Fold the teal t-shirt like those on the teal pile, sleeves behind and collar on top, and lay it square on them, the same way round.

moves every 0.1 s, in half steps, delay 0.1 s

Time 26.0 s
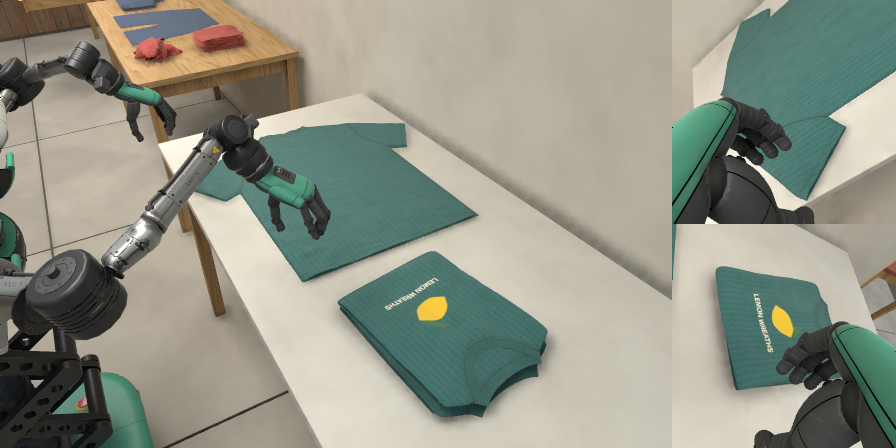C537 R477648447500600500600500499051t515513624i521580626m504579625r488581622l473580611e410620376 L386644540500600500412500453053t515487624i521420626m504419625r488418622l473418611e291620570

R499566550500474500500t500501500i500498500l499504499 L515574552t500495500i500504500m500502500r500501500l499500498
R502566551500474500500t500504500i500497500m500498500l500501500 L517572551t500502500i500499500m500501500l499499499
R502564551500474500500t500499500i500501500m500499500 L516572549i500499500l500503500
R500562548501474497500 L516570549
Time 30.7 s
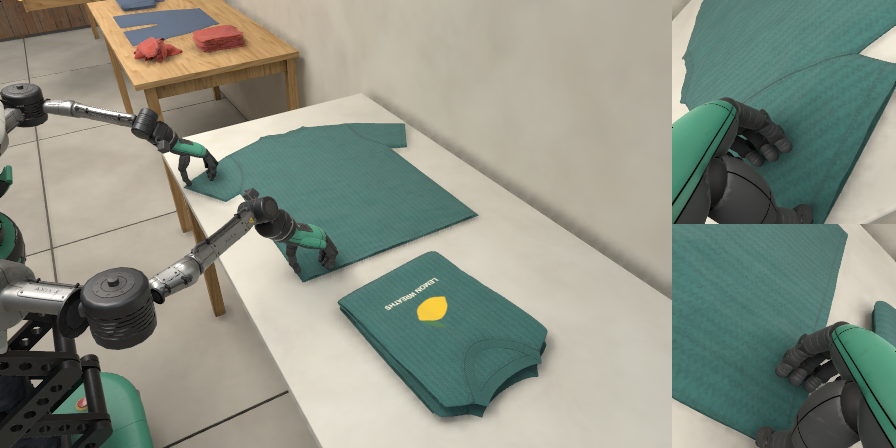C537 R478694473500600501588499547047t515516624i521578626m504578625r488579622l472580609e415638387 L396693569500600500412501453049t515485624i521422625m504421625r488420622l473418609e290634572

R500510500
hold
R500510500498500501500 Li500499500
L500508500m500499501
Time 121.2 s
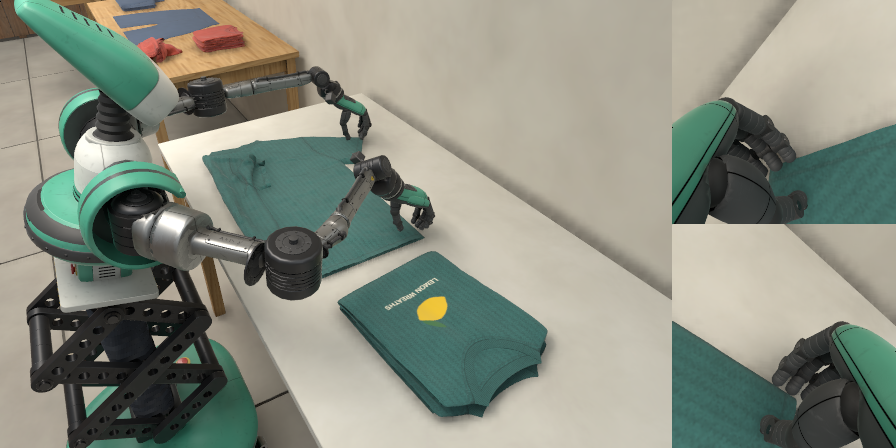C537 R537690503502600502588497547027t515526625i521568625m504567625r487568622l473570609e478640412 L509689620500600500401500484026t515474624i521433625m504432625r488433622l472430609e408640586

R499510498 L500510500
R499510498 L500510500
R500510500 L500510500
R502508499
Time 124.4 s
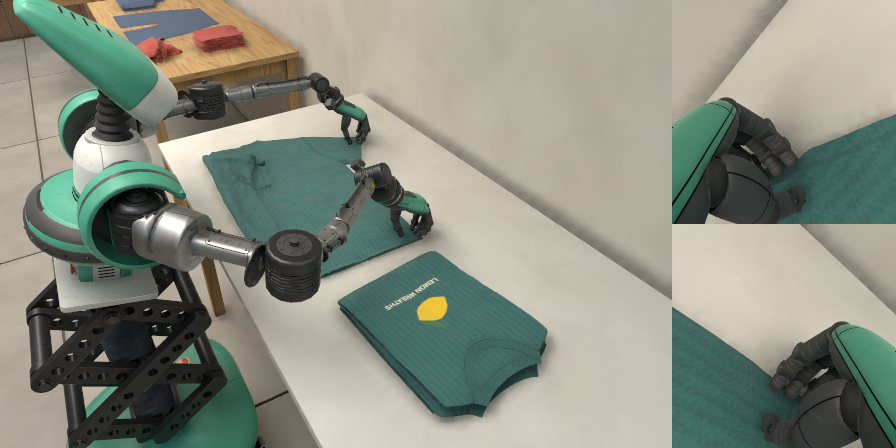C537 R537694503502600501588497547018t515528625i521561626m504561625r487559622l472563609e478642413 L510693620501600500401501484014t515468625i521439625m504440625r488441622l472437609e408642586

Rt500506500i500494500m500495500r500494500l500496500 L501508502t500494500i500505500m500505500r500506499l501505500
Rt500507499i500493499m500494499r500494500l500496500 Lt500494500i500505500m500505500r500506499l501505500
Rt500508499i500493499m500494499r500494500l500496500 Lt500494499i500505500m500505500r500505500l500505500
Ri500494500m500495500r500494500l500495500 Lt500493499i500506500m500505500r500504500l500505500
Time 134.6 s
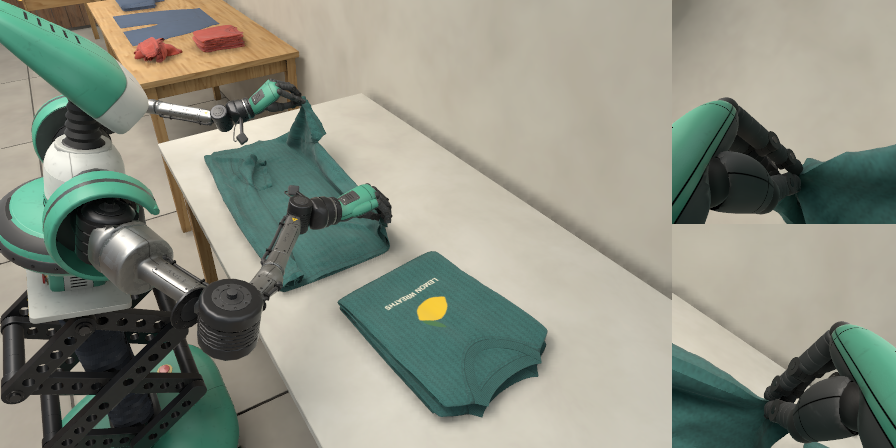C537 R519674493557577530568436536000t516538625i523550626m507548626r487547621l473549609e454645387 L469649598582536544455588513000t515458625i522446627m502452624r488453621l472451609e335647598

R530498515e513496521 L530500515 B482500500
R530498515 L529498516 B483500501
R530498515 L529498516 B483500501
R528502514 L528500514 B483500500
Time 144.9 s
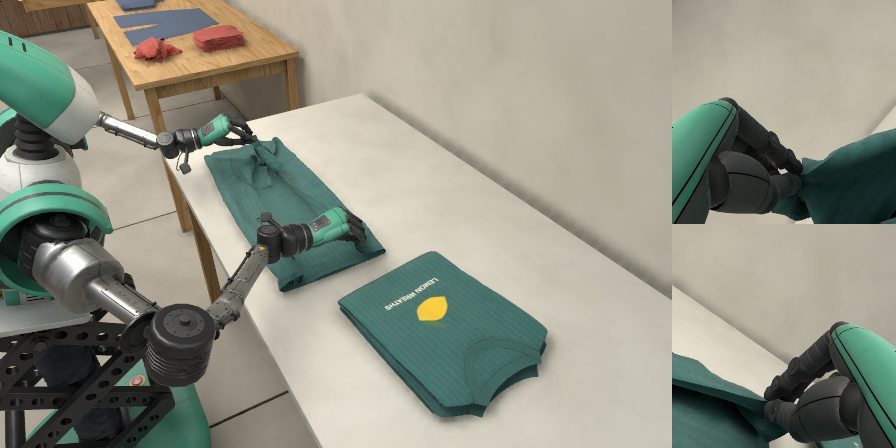C537 R504683484561573532564431534000t516538625i523550626m507548626r487547621l473549609e436650379 L433670581575553540441581505000t515458625i522446627m502452624r488453621l472451609e303642586

R497504497 L494510496498500505500
R497504497499500503500 L494510496496500506500
R497504497 L494508496496500506500
R497504499498500501500 L495508498497500508500
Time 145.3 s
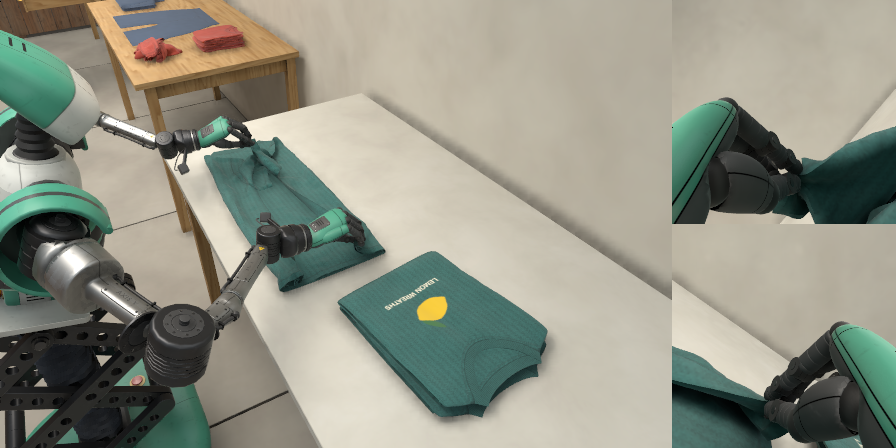C537 R503684484560574532565432535000t516538625i523550626m507548626r487547621l473549609e436650379 L432672581573556539438578504000t515458625i522446627m502452624r488453621l472451609e302641586

R497504499499500503500 L495508498497500508500
R497504499499500503500 L495508498496500506500
R497504497499500503500 L495510498496500506500
R497504497499500503500 L495510498496500506500
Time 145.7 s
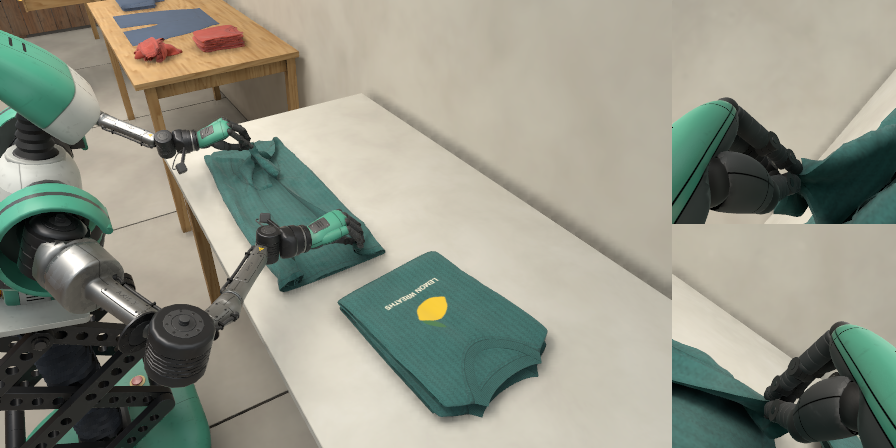C537 R503685484559575531566434535000t516538625i523550626m507548626r487547621l473549609e436650379 L431674580570560537434575502000t515458625i522446627m502452624r488453621l472451609e301641586

R497506499499500503500 L496510500496500506500
R497504499499500503500 L496510500496500506500
R497504499 L497510499497500508500
R497504499497500503500 L497510497497500508500
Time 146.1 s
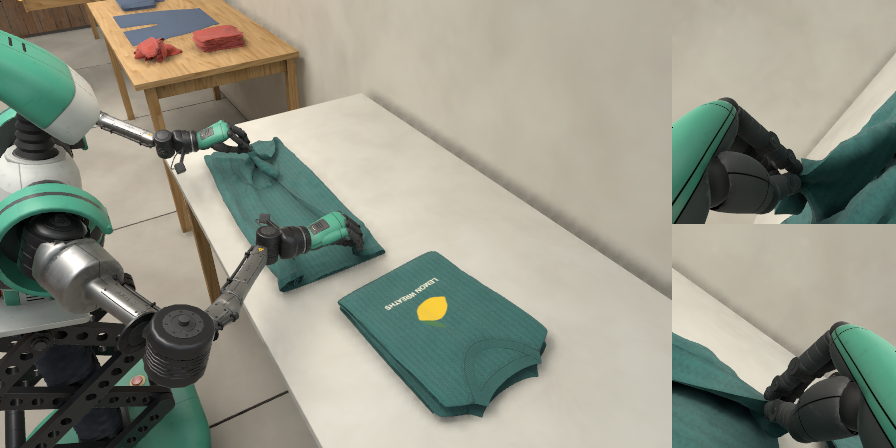C537 R502686483557576530567435536000t516538625i523550626m507548626r487547621l473549609e436650378 L430677580568565535431573500000t515458625i522446627m502452624r488453621l472451609e301640586

R497506499e503492501 L497508497499500507500
R499504498497500503500 L495510498496500506500
R498504496 L496510500496500506500t505464481
R497506497499500503500 L496510500496500506500
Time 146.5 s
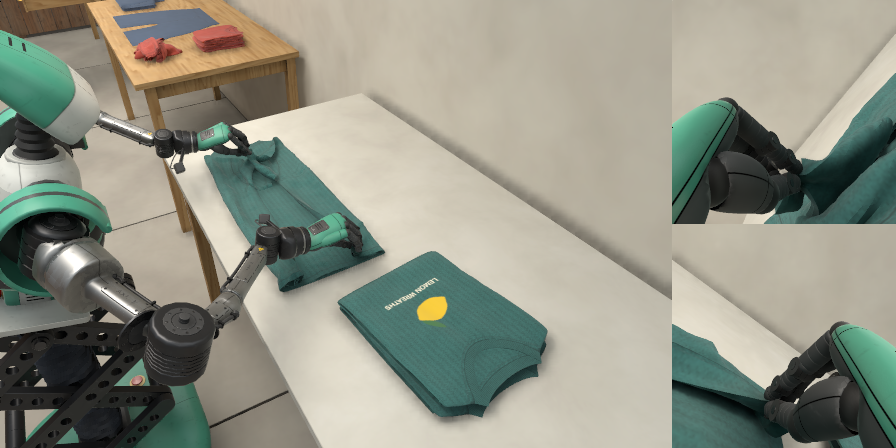C537 R502687483556578529569437537000t516538625i523550626m507548626r487547621l473549609e436648379 L429679580565568534428569498000t515458625i522446627m502452624r488453621l472451609e301640586

R497506499500500504500 L497510499497500508500
R499504498498500505500 L497510499497500508500
R499504498497500503500 L497510499497500508500
R497506499497500503500 L497510499496500506500
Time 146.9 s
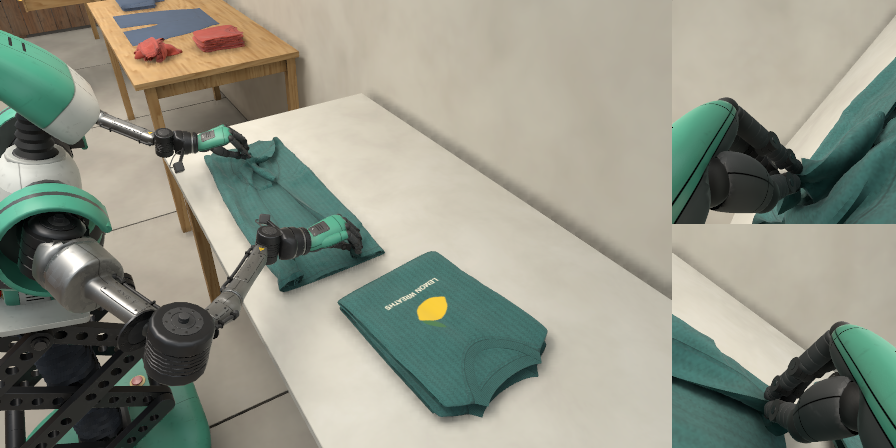C537 R502688483554580528570439537000t516538625i523550626m507548626r487547621l473549609e436648379 L428681579561572532424565497000t515458625i522446627m502452624r488453621l472451609e301640586

R497506499497500503500 L497510499496500506500
R499504498498500505500 L497510499497500508500
R499504498 L498508501
L500504500499500503500
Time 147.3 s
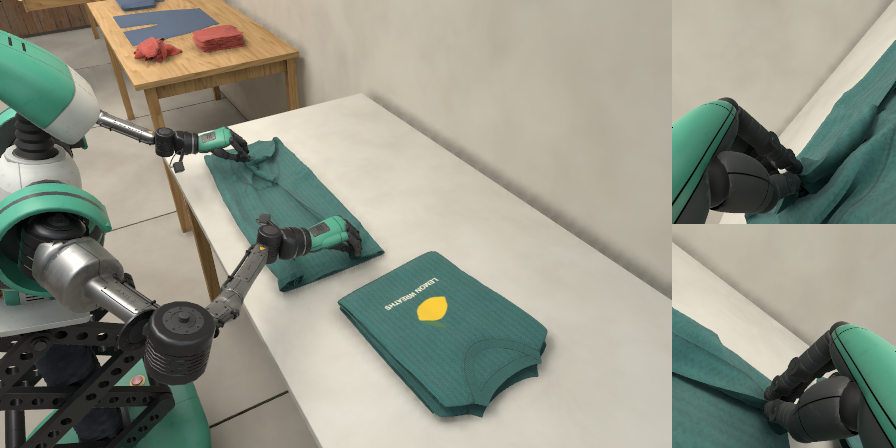C537 R501689483551582527572442538000t516538625i523550626m507548626r487547621l473549609e437648379 L428683579557576530421561495000t515458625i522446627m502452624r488453621l472451609e301640586

hold
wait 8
Rt503536481i496479489m498490494r500501500 Lt505465482i497524489r500499500
Rt502524489i497488495m498496497r500506501l498505501 Lt503478489i498514494m502501498r499496500l499495501
Rt499503497i499506500m497510499r500511501l498514501 Lt501500497i499498498m501490501r499486501l499488501
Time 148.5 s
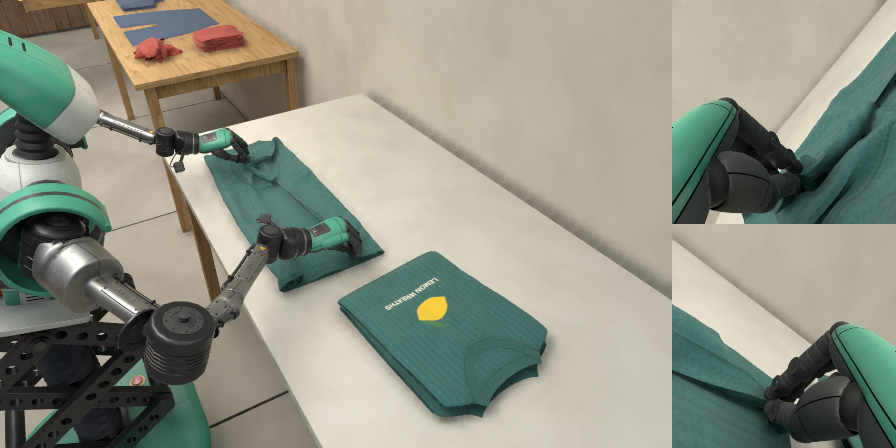C537 R501690483551582527572442538000t517539625i523551626m507548626r487547621l473549609e437648379 L428684579557576530421561495000t514457625i522446627m502452624r488453621l472451609e301640586

Rt499488499i499510499m499514500r500521502l499516500 Lt501515500i499488500m501486501r499477502l500482500
Rt499485500i500516500m499518501r500516500l501516500 Lt500519500i499485499m501487500r500483501l500488500
Rt499485501i500514499m499513500l502507499 Lt500518501i499488499m501488500r501492499l501494499
Rt500494501i500508500m499506500l501504500 Lt500507500i500496499m501493500l501496499
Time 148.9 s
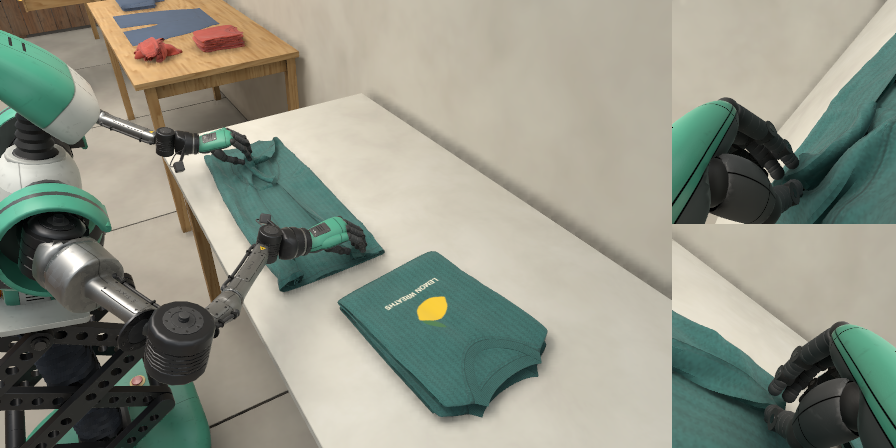C537 R501690483551582527572442538021t515528624i521564626m505565625r487567622l472568610e437648379 L428684579557576530421561495021t515471624i521434626m504438625r487432623l472434610e301640586

Rt500499501i500501500 Lt500501501
Rt500501500
Rm500499500 Li500501500
Lt500499500m500501500
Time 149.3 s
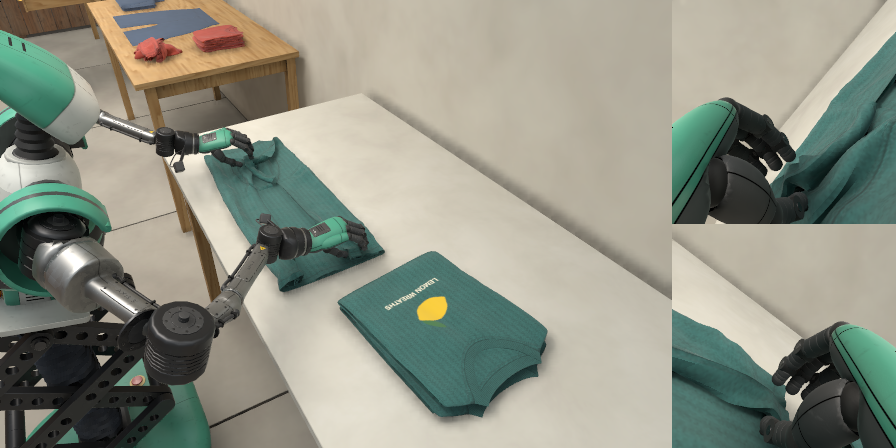C537 R501690482551582527572442538026t515526624i521567626m504567625r487568622l472570610e437648379 L428684579557576530421561495026t515474625i521433625m504433625r488432621l473431609e301640586

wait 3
L497498499
R497498499 L494498496
R494498496 L490498496499498503500
R491496495499500503500 L489496494
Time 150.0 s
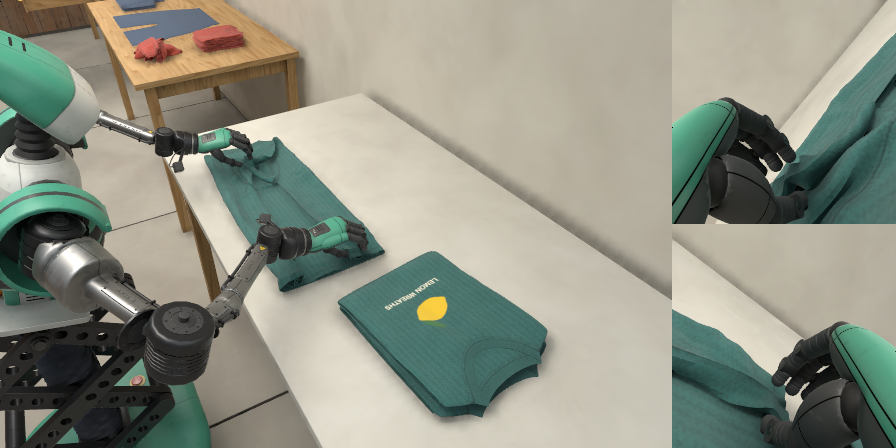C537 R501689482551582527572442538026t515526624i521567626m504567625r487568622l472570610e436648378 L427684579557577530421561494026t515474625i521433625m504433625r488432621l473431609e301640586

R489494494 L489494494497500503500
R489492494497500503500 L489492494498500505500
R486490493498500505500 L487488495497500508500
R484488494497500508500 L484484494495500509500
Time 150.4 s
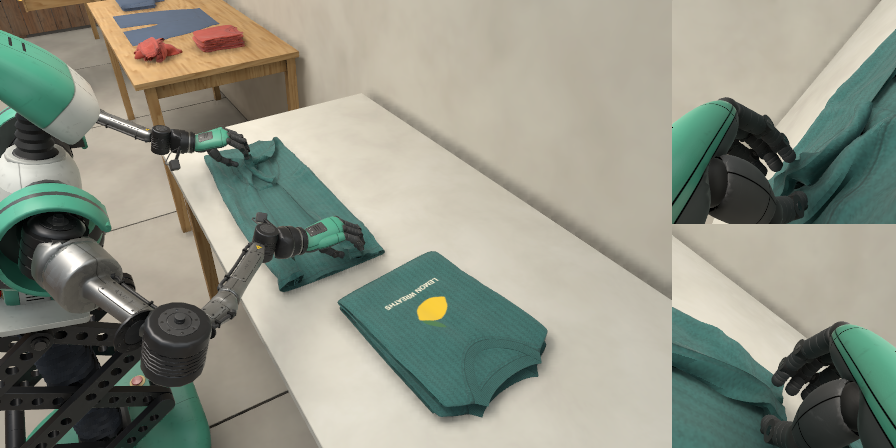C537 R498688481549583526574445539026t515526624i521567626m504567625r487568622l472570610e436647377 L424682577554579529419558493026t515474625i521433625m504433625r488432621l473431609e299638585

R484484492495500509500 L484482492494500511500
R481482491495500509500 L484480492495500513500
R480478489494500511500 L485478491493500514500
R479474487495500513500 L487474490491500515500
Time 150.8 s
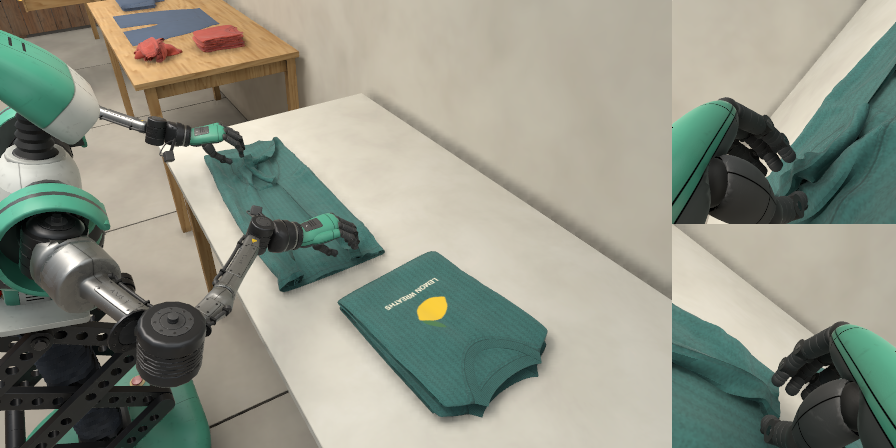C537 R495685479544587523577451541026t515526624i521567626m504567625r487568622l472570610e435644375 L421679576547585526414550491026t515474625i521433625m504433625r488432621l473431609e296634584

R480464484492500516500 L491464484489500520500
R480454483490500522500 L495456478489500524500
R481446480487500525500 L500448470486500528500
R479440481486500528500 L503444466485500530500
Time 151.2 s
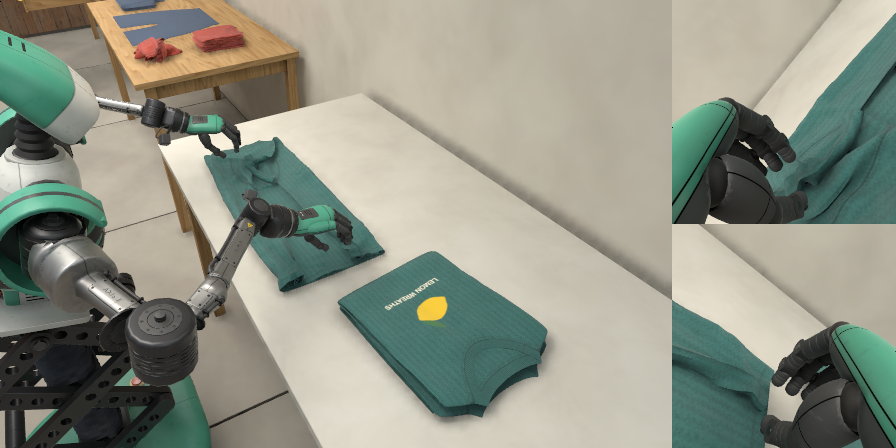C537 R490677475531594517583465544026t515526624i521567626m504567625r487568622l472570610e434640373 L419671572533592519408536487026t515474625i521433625m504433625r488432621l473431609e299635585

R481436480486500528500 L507440465483500531500e569516521
R481436480486500528500e508470510 L507440465483498531500
R483440481486500528500e512472512 L508444466484498529500
R484444483487500527500e513476516 L508448468485498526500
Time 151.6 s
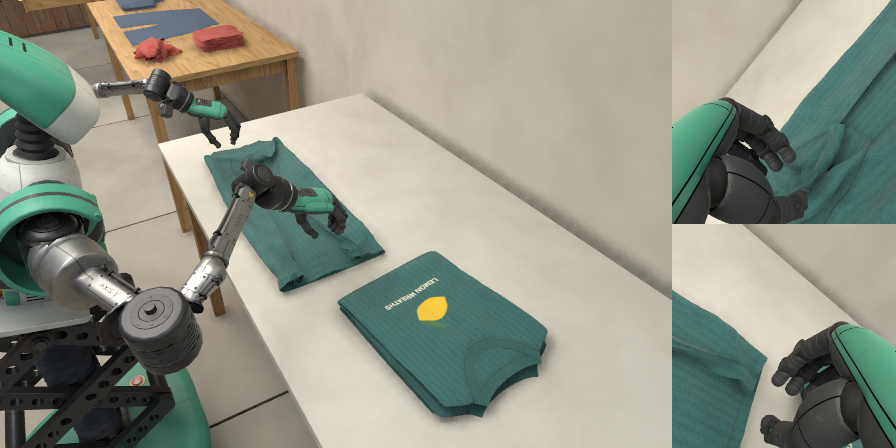C537 R486665471513599507587485546026t515526624i521567626m504567625r487568622l472570610e435634374 L420659564513599508402514483026t515474625i521433625m504433625r488432621l473431609e314637589

R486454487489500524500e513484516 L506456474486496523500
R489460489491500519500e511486515 L506460478491496519500
R491476493e506492510 L503478486494498511500
R496490495497500503500e502494504
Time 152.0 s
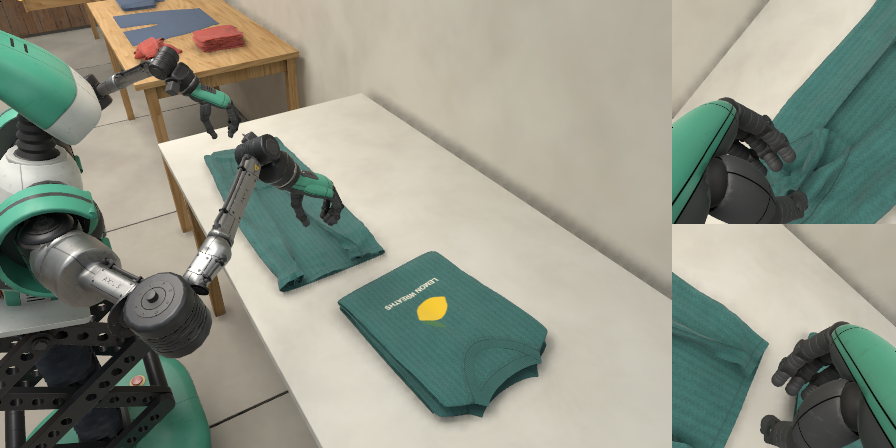C537 R483657468501600501588499547026t515526624i521567626m504567625r487568622l472570610e437632377 L421652559501600501402501481026t515474625i521433625m504433625r488432621l473431609e324637590

hold
hold
hold
hold
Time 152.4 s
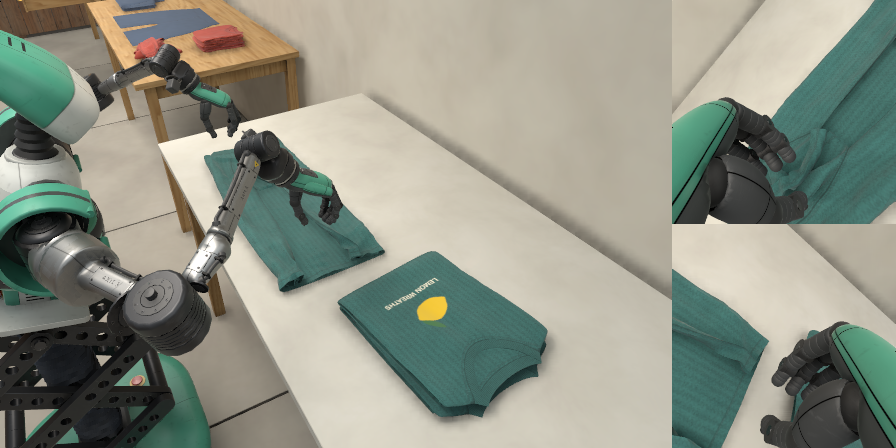C537 R483657468500600500588500547026t515526624i521567626m504567625r487568622l472570610e437631377 L420652559500600500402500481026t515474625i521433625m504433625r488432621l473431609e326637590

R495506498500494500500t500497500i500503500m500503500r500503500l500503500 L512506497500504500500t500502499i500497500m500497500r500497500l500497500
R488514497500486500500 L524514496500508500500t500503499l500496500
R484522494500480500500 L536522493500512500500t500503500m500497500
R482526493500476500500 L543526493500516500500r500499500
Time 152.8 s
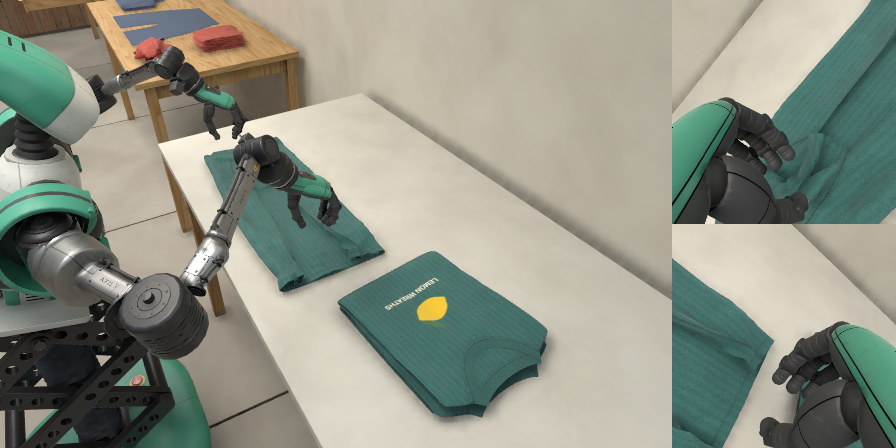C537 R481659467500600500584500554032t515523624i521570626m504570625r487571622l472572610e436632375 L425654559500600500401500486031t515476624i521430625m504430625r488430621l472427609e329638590

R477532492500472500500 L551530492500518500500
R475534491500468500500 L557534491500520500500
R472538490500466500500 L563538489500522500500
R472538490500464500500 L565540490499522498500
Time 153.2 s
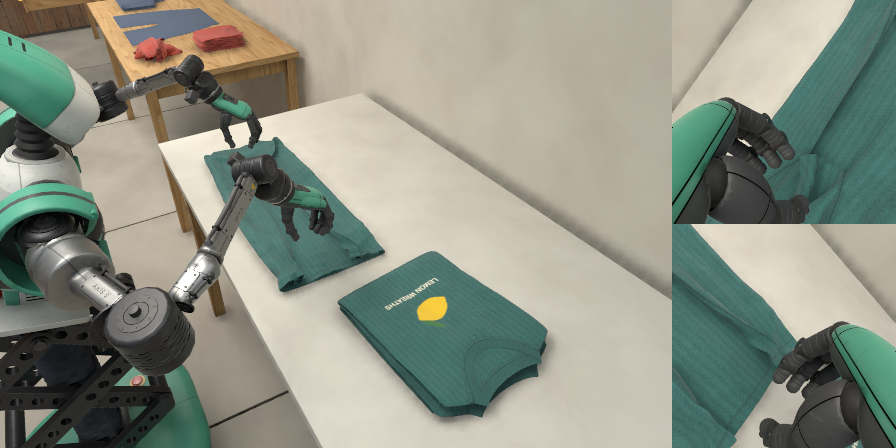C537 R476666466501600500571500570032t515523624i521570626m504570625r487571622l472572610e431633369 L436661557499600500400499500033t515477624i521430625m504430625r488429622l472427609e338642588

R470540491501464502500 L565542490499522498500
R470540491501464502500 L565540490501522497500
R472540490500464500500 L564538488502522499500
R474538489500466500500 L561536490500520500500
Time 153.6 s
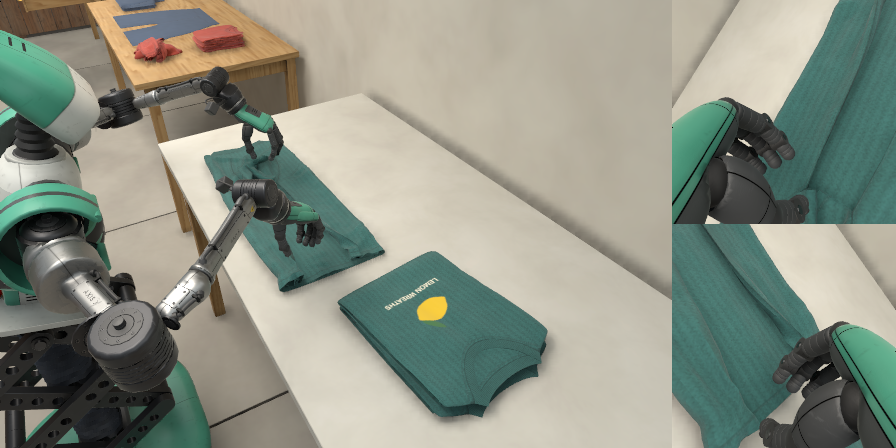C537 R470674464500600500551500586032t515523624i521570626m504570625r487571622l472572610e427634365 L449669555499600500401499515033t515477624i521430625m504430625r488429622l472427609e349646585

R476534490500470500500 L555532492499518498500
R477528492501474502500 L547530493499516498500
R481524495500478500500 L538524493501514497500
R485518495500482500500 L530518494502510499500
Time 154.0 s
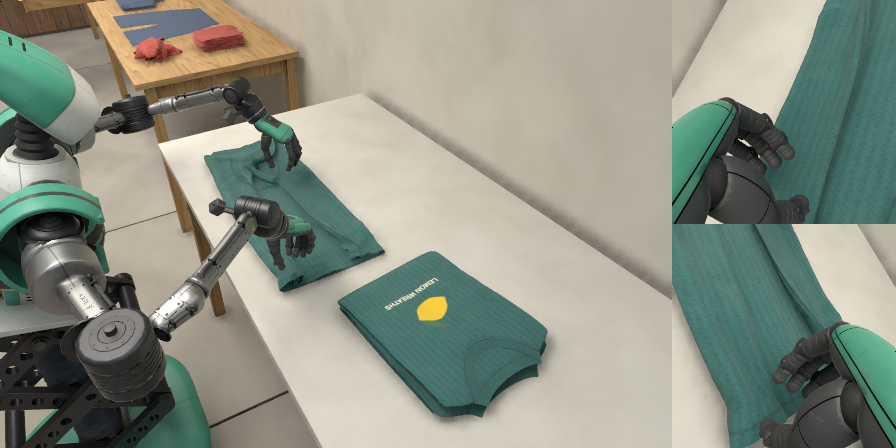C537 R466680462500600500534500594032t515523624i521570626m504570625r487571622l472572610e424635363 L459676553499600500404500527033t515477624i521430625m504430625r488429622l472427609e358649581

R492510497 L518510497500506500500
R497504497
hold
hold
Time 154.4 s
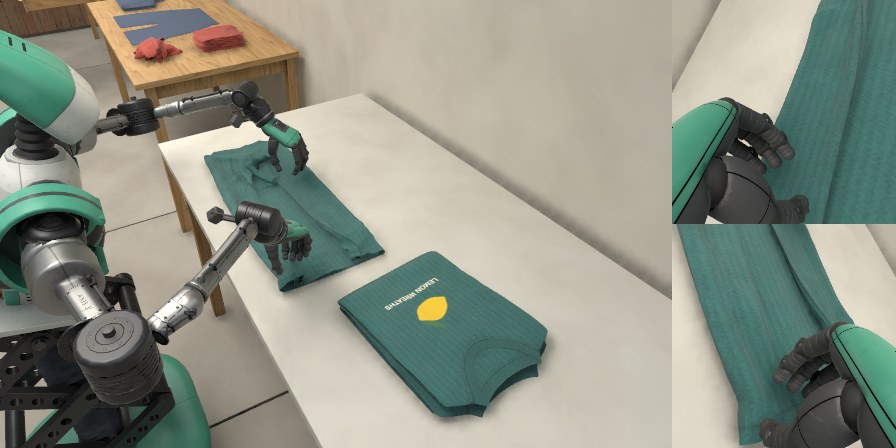C537 R465682462500600500530500595032t515523624i521570626m504570625r487571622l472572610e423635362 L462677553499600500404499529033t515477624i521430625m504430625r488429622l472427609e360649580

L500498500
hold
R499498503
R497498503 B500498500
R495498504 B501497500
R495500504 B501496500
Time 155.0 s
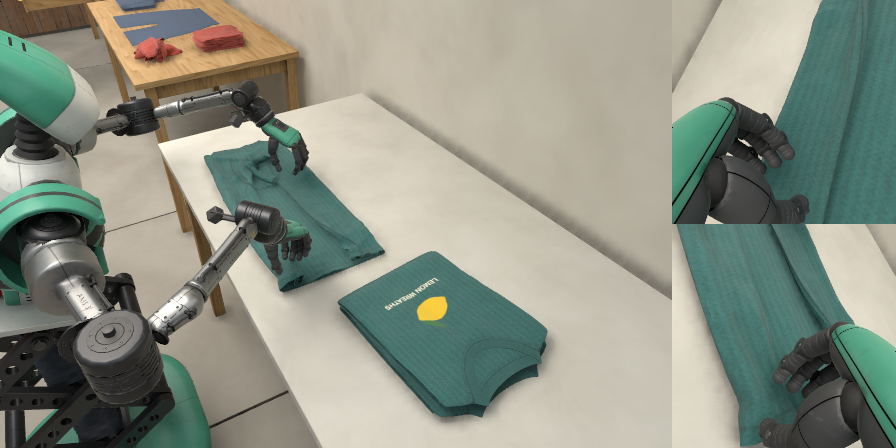C537 R465682462500600500530500595032t515523624i521570626m504570625r487571622l472572610e424635362 L462677553499600500404500529033t515477624i521430625m504430625r488429622l472427609e360649579

R496500506 B501496500
R493500509 B500495500
R491498510 B501494500
R491500510 B501494500
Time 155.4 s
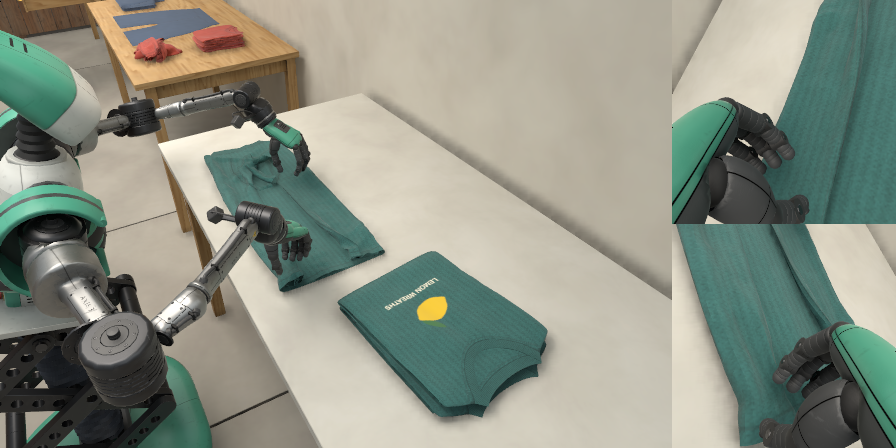C537 R465682462500600500530500595032t515523624i521570626m504570625r487571622l472572610e426635361 L463677551499600500404499529033t515477624i521430625m504430625r488429622l472427609e361649577

R491500510 B502493500
R490500513 B501492500
R487498516 B502491500
R487500516 B502490500
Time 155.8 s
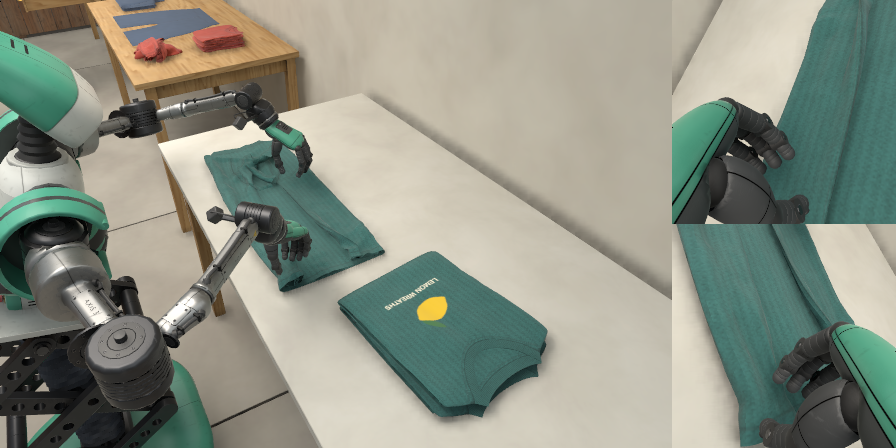C537 R465682462500600500530500595032t515523624i521570626m504570625r487571622l472572610e429636360 L465677549499600500404499529033t515477624i521430625m504430625r488429622l472427609e363649575

R487500516 B502489500
R487500516 B502489500
R485498517 B502488500
R483498520 B502488500
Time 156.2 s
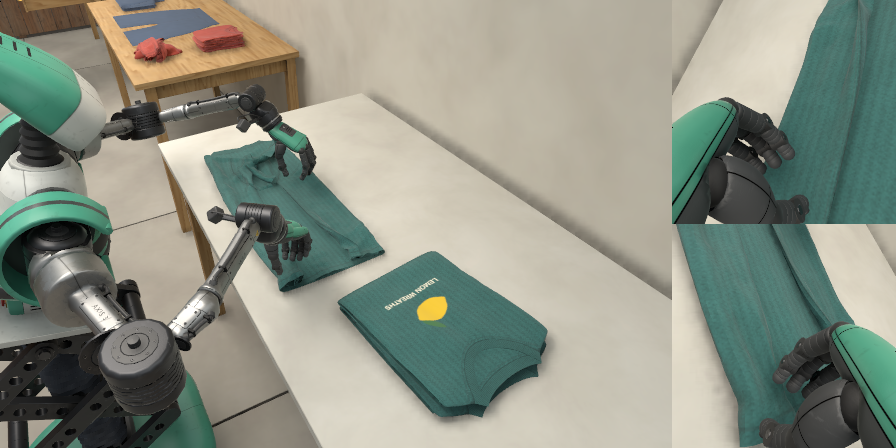C537 R465682462500600500530500595032t515523624i521570626m504570625r487571622l472572610e434636358 L468677545499600500404499529033t515477624i521430625m504430625r488429622l472427609e366649572

R483500522 B502487500
R481500523 B503486500
R481500523 B503485500
R482500525e515498515 B503485500
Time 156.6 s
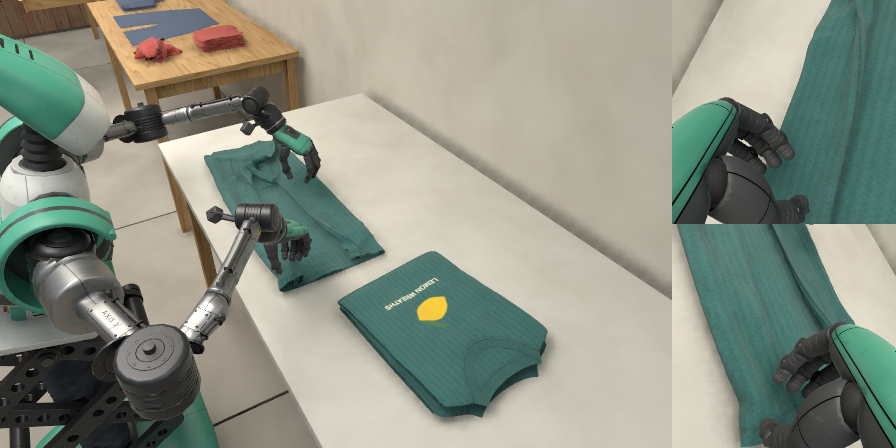C537 R465682462500600500530500595032t515523624i521570626m504570625r487571622l472572610e440637356 L471677541499600500404500529033t515477624i521430625m504430625r488429622l472427609e370649567

R481500523 B502485499
R479498526 B503484500
R479500526 B503484500
R479498526 B503483500
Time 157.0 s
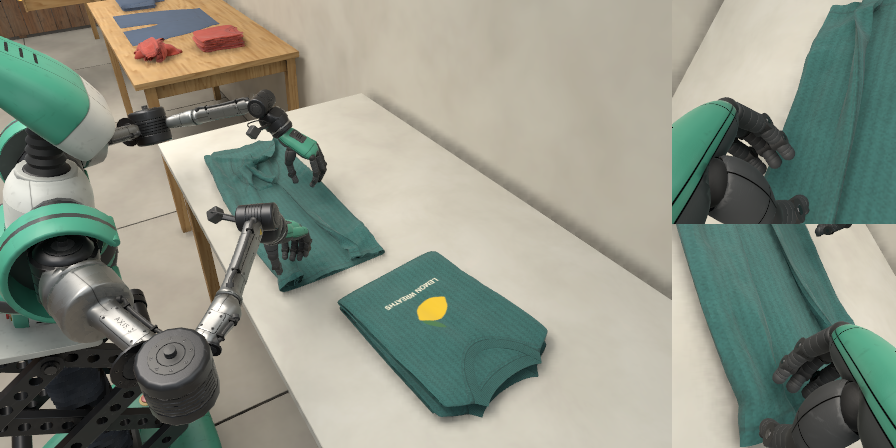C537 R465682462500600500530500595032t515523624i521570626m504570625r487571622l472572610e447637355 L475677536499600500404500529033t515477624i521430625m504430625r488429622l472427609e374649562

R479500528 B503483499
R477498529 B503483500
R477500527 B503483500
R476500530 B503482500
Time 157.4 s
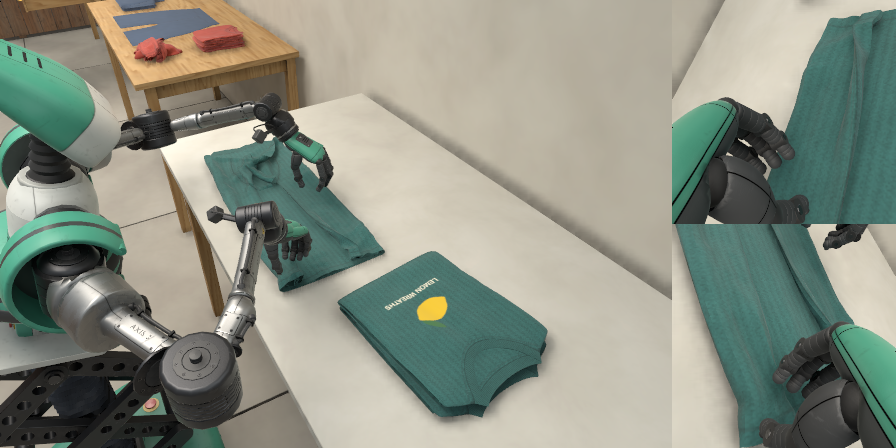C537 R465682462500600500530500595032t515523624i521570626m504570625r487571622l472572610e455638354 L479677530499600500404499529033t515477624i521430625m504430625r488429622l472427609e378649556

R476500530 B503481500
R477498529 B503481500
R477500529 B504482500
R476498530e517498530 B504482500
